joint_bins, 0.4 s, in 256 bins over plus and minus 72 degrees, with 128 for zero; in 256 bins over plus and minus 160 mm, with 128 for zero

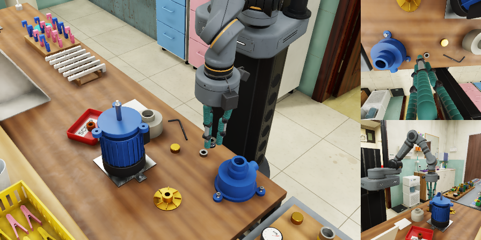R joints -63 46 32 117 -9 35 -26, 456 237 76, 2 0 -100, 56 -83 1, 22. Torso joints 751. Base. Camera 1048 639 732, -58 -50 -64, -66 75 1

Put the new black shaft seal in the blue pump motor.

146 121 118 113 120 157 109 35 128 128 128 128
